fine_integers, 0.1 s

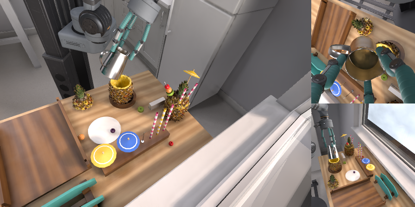R 304 -232 276, -36 -36 -86, -42 88 -20, 70. Base. Camera 463 -759 638, 2 64 -77, 98 15 15
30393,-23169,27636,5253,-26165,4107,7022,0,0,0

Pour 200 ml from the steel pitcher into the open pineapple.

28695,-25635,26026,4435,-25427,4874,4998,-1,-3,1
